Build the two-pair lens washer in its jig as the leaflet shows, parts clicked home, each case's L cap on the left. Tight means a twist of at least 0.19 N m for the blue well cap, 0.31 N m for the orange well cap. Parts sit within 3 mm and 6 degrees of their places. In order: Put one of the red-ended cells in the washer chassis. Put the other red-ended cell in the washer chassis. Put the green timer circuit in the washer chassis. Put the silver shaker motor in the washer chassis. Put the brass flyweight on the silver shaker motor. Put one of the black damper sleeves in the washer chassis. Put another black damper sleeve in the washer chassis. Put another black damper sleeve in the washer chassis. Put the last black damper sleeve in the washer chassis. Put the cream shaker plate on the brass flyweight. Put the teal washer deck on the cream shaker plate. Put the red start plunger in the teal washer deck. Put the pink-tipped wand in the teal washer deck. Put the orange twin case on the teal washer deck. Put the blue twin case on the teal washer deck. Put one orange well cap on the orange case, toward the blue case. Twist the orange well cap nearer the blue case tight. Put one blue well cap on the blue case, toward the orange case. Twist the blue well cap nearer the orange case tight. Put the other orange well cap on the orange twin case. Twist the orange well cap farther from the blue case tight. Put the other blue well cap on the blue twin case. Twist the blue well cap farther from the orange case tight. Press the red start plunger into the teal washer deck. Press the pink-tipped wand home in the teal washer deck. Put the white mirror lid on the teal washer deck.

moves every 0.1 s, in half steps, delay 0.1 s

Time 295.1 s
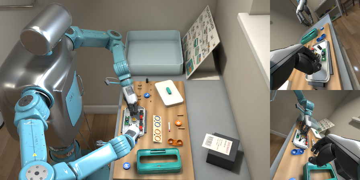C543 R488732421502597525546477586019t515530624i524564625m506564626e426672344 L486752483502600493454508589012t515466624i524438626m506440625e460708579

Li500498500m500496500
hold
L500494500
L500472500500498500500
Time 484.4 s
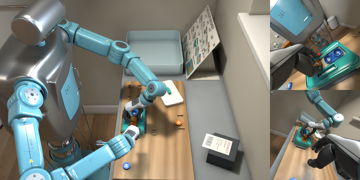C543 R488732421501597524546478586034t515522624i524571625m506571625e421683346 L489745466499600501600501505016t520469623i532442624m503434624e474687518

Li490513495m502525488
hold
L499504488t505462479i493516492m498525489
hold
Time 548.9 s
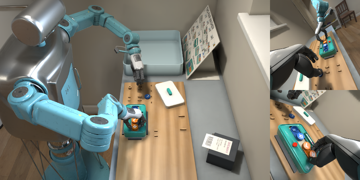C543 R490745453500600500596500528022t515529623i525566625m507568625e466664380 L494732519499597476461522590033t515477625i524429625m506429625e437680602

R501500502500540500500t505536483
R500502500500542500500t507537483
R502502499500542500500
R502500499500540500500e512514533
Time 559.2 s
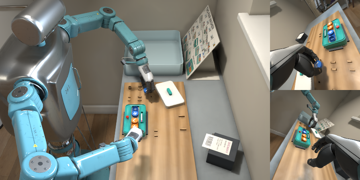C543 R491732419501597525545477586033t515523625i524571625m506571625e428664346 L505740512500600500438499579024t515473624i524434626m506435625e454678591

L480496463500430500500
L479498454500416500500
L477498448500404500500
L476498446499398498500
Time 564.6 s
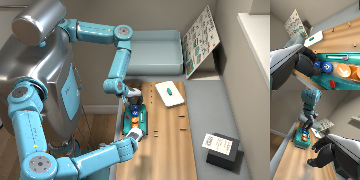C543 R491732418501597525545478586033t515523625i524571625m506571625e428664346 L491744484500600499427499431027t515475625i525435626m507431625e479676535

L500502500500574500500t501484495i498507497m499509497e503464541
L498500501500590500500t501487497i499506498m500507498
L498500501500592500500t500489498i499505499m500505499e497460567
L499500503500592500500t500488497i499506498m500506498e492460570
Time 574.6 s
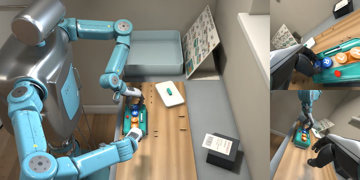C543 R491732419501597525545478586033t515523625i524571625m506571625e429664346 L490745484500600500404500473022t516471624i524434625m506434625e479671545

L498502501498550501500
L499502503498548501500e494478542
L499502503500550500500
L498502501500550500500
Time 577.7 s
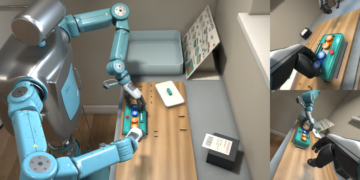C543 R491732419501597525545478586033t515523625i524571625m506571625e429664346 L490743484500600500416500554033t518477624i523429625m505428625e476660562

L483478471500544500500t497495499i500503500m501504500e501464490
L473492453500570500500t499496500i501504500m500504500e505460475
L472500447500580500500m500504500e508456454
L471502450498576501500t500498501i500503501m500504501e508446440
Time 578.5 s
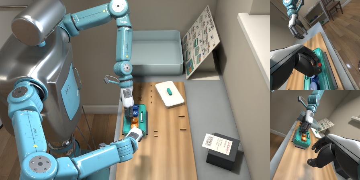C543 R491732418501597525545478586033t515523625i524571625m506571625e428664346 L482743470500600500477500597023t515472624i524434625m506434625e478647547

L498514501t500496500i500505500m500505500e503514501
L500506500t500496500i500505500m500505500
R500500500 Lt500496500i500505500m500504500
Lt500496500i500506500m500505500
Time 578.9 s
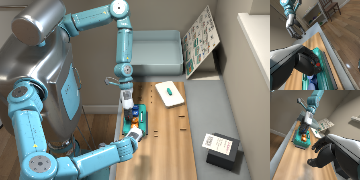C543 R491732419501597525545478586033t515523625i524571625m506571625e428664346 L482744469500600500477500597014t515468624i524439626m506439625e478648547

Lt500496500i500506500m500505500
Lt500496500i500507499m500505500
Lt500501500i499508499m500505500
Li499502499m500505500
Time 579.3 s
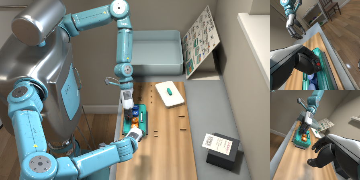C543 R491732419501597525545478586033t515523625i524571625m506571625e428664346 L482744469500600500477500597007t515467625i525443626m506445625e478648547

Lt501497499i499503499m500500499
Lt501491498i499504498m500500499
Lt501487497i499506498m500501498
Lt501487497i498507498m500504499
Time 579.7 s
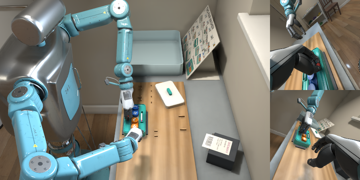C543 R491732419501597525545478586033t515523625i524571625m506571625e428664346 L482744469500600500477500597005t514465624i525444626m506445625e478648547

Lt502489497m499504498
hold
hold
hold
hold
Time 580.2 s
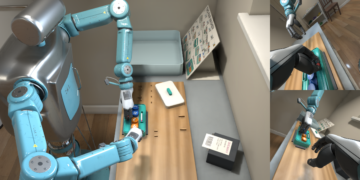C543 R491732419501597525545478586033t515523625i524571625m506571625e428664346 L482744469500600500477500597004t514464624i524444626m506447624e478648547

hold
L502502499t502492498i499506498m500502500
Lt501497499i500502499m500501500
L502504499500498500500t500501500i500499500m500499500
Lt500501500i500498500m500498500
L500502500500500500500t500501500i500497501m500497500
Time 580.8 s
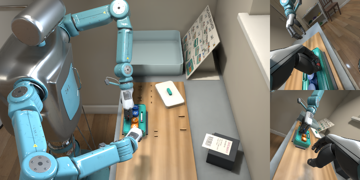C543 R491732419501597525545478586033t515523625i524571625m506571625e428664346 L482744469500600500477500597006t514466625i524444626m506446624e478648547

Lt500502500i500496500m500497500
Lt500505500i500492500m500494500
L500492500t501507499i500489499m500492500
L500480500t501507499i499490499
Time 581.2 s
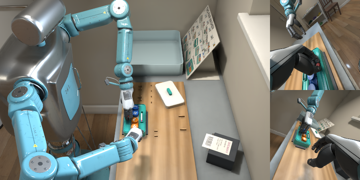C543 R491732419501597525545478586033t515523625i524571625m506571625e428664346 L482744469500600500477500597014t514469625i524438626m506441624e478648547

L500476500t501502500i499497500m501496501
L500480500t501499500i500502500
hold
L500496500t500498500
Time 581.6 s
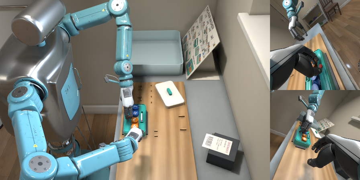C543 R491732419501597525545478586033t515523625i524571625m506571625e428664346 L482740469500600500477500597023t515473624i524434625m506436625e477643546

hold
hold
hold
L499514503500504500500m500499500
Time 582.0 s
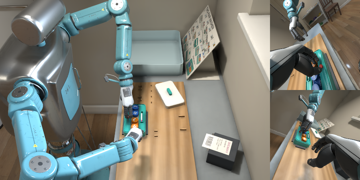C543 R491732419501597525545478586033t515523625i524571625m506571625e428664346 L482740469500600500477500597021t515471624i524435625m507436625e477643546

L499526503500508500500t500501500
L499526503
L501518502
L501510502
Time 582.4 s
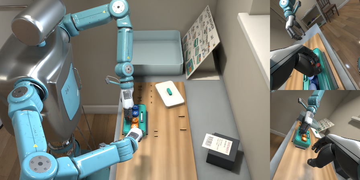C543 R491732419501597525545478586033t515523625i524571625m506571625e428664346 L482744470500600500480500598022t515472624i524435625m507435625e478647546

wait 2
Lt500498500i500502500m500503500
Lt500496500i500504500m500505500
Li500504500
Lt500496500i500504500m500505500
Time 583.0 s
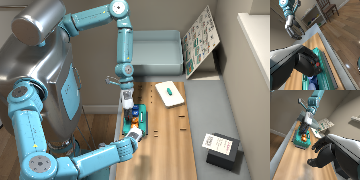C543 R491732419501597525545478586033t515523625i524571625m506571625e429664346 L482745470500600500480500598018t515471624i524437625m507438625e478647546

Lt500495500i500505500m500505500
Lt500495500m500505500
Lt500494500i500501500m499500500
Lt500493500i500499500m500499500
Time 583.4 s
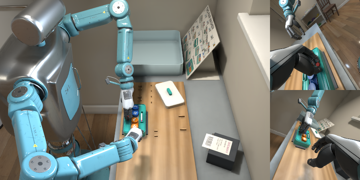C543 R491732419501597525545478586033t515523625i524571625m506571625e428664346 L482744470500600500480500598012t515469625i524442626m507443626e478647546

Lt500492500
Lt500491499
Lt500491499
Lt500493498i499503499m500503499
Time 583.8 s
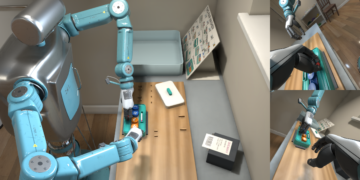C543 R491732419501597525545478586033t515523625i524571625m506571625e429664346 L482744470500600500480500598009t515464626i524440626m507442626e478647546

Lt500490497i499505499m499505498
Lt501487495i498507498m499507497
Li499506498
Lt501487496i499507498
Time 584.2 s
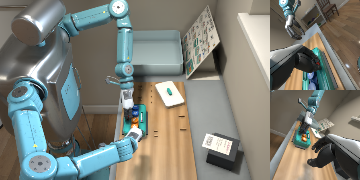C543 R491732419501597525545478586033t515523625i524571625m506571625e428664346 L482744470500600500480500598005t515463625i524441626m506444625e478647546

Lt501487496
Lm500504499
hold
hold
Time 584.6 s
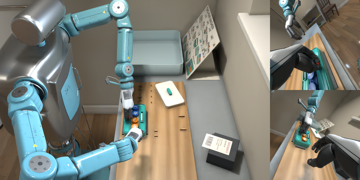C543 R491732419501597525545478586033t515523625i524571625m506571625e428664346 L482744470500600500480500598005t515463625i524442626m506445625e478647546

L499500498504500502500
L499494498509500503500
L501494497516500506500
L501498494519500507500t502493498m500502499e481440410
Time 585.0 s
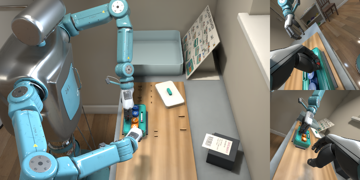C543 R491732419501597525545478586033t515523625i524571625m506571625e428664346 L482743470498600505480495598000t515457623i524443625m506446625e476639537

L501500497516500506500t501497499i499503499e481458428
L501500497511500505500e484478455
L499502496507500503500e501506494
L499502496508500502500e518538538
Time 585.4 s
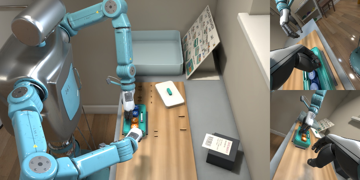C543 R491732419501597525545478586033t515523625i524571625m506571625e429664346 L482743469494599515481484597000t515456623i524444625m506446624e474634528

L502500499511500505500e522550550
L503500498514500507500e516546528
L502500496516500506500
Le504514502
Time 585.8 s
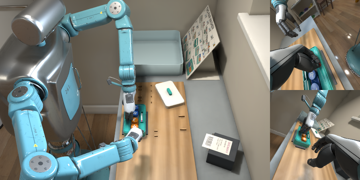C543 R491732419501597525545478586033t515523625i524571625m506571625e428664346 L482743469491597524482475595000t515456623i524445625m506446624e477643534

hold
Lt500499500i500501500m500501500
hold
L500502500
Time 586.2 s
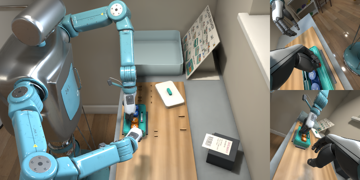C543 R491732419501597525545478586033t515523625i524571625m506571625e428664346 L482743469490596526482473594000t515456623i524445625m506446625e478644534

hold
Lt500498499
Lt500497499i499502499m500502499
Lt500498500i500501500m500501500
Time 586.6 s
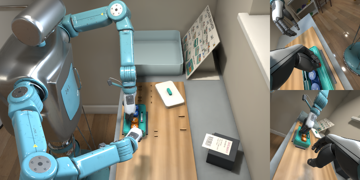C543 R491732419501597525545478586033t515523625i524571625m506571625e428664346 L482743469490596526482473594000t515456623i524445625m506446625e478644534

L500500500t500500501i501500500m500501500e501504509
Lt500501500i500499500m500499500e503512512
Lt500502500i500498500m500498500
L500492500t500503500i500497500m500497500e502508513
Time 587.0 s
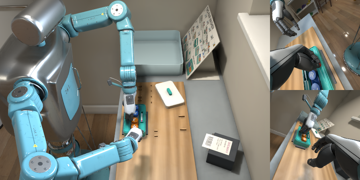C543 R491732419501597525545478586033t515523625i524571625m506571625e428664346 L482743469490596526482473594000t515456624i524444625m506446625e478646536

L500474500t500504500i500497500m500497500e501504526
L499468503492508498500t500510500i500493500m500493500e502518549
L502472506475522495500t500510500i500495500e500538579
L503478508464530493500m500495500e495544590
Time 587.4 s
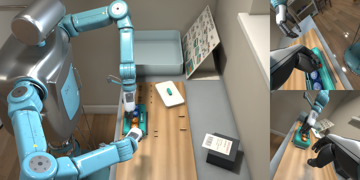C543 R491732418501597525545477586033t515523625i524571625m506571625e428664346 L482738469492597522486477596008t515463624i524439625m506440625e478650546

L501486509464528490500t500505500
L501492504474520493500
L501496502488510496500
hold
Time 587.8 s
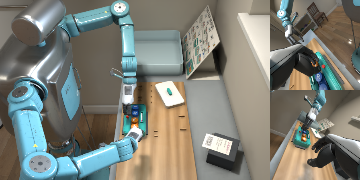C543 R491732419501597525545478586033t515523625i524571625m506571625e428664346 L483735469500600500503500600017t515469624i524437625m506437625e477656558

hold
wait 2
Lt500501501i500498501
Lt500509503i499488503m499507494
Lt500523503i498474503m499518479
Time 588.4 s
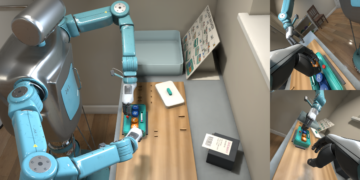C543 R491732419501597525545478586033t515523625i524571625m506571625e428664346 L483735469500600500503500600021t515472625i524433626m506438624e477656558

Lt500535500i495466499m500520462
Lt500533497i495470496m501512460
Lt500522496i493482496m501502473
Lm500499487
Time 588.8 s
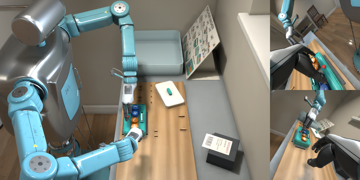C543 R491732419501597525545478586033t515523625i524571625m506571625e428664346 L483735469500600500503500600067t515508624i518396625m506457579e477656558

hold
Lm500500498
L499502498t500496501i500506501
L499506498t500490501i500511501
L500508500t500488501i500512500
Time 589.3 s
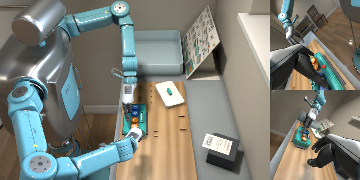C543 R491732419501597525545478586033t515523625i524571625m506571625e428664346 L483736469500600500503500600066t515510624i515401626m506457575e477656557

L500508500t500488499
L500510500t500490494i500508490
L500510500t500488487i500511483
L500508500t501489484i501510484
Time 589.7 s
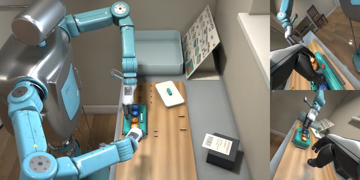C543 R491732419501597525545478586033t515523625i524571625m506571625e428664346 L483738469500600500503500600043t515494621i515415621m506457575e477658557

L500508500t501490488i501509491
L500510500t501489493i501510497
L500510500t501490497i501507499
L500508500t501496499i501505500
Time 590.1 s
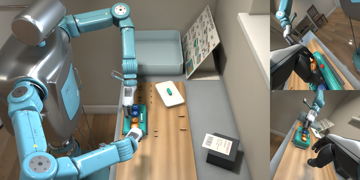C543 R491732419501597525545478586033t515523625i524571625m506571625e428664346 L483739469500600500503500600022t516480607i517428608m506457575e477659556

L500508500t500499500i500503500
L498508501499500503500i500502500
L498510501t500499500
L500510500500500500500t500501500i500501500
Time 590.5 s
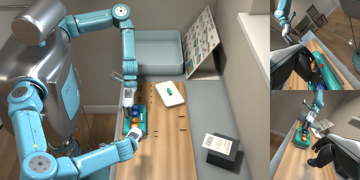C543 R491732419501597525545478586033t515523625i524571625m506571625e428664346 L482741469499600500503500600018t517477607i517432608m506457575e477661557

L502508499t500498499i501504499m500500498
L500506500t500498500i500501500m500499500
Lt500497499i500502499m500500499
Lt500498500i499498500m500500501
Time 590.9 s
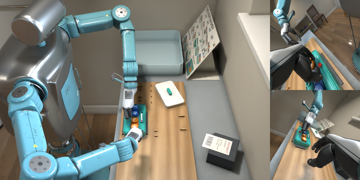C543 R491732419501597525545478586033t515523625i524571625m506571625e428664346 L482743469500600500503500600015t517475606i518434607m506457574e478661556

Li500499500
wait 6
L502506499
L500520500
L500530500
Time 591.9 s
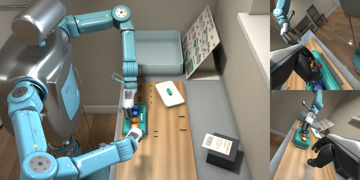C543 R491732419501597525545478586033t515523625i524571625m506571625e428664346 L483744469500600500503500600014t517474606i517433607m506457574e478662556

L500528500e502512489
L500518500
L499508498
hold
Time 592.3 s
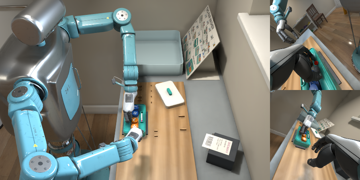C543 R491732419501597525545478586033t515523625i524571625m506571625e429664346 L483749469500600500503500600014t517474606i517433607m506457574e478664554

hold
Lt501495500i501504500
hold
Li500504500
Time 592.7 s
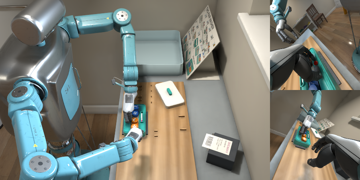C543 R491732419501597525545478586033t515523625i524571625m506571625e429664346 L482749469500600500503500600009t517470606i518436607m506457574e478664554

Li500504500
Lt500499500i500504500
Lt500498500i500505500
Lt500497500i501505500
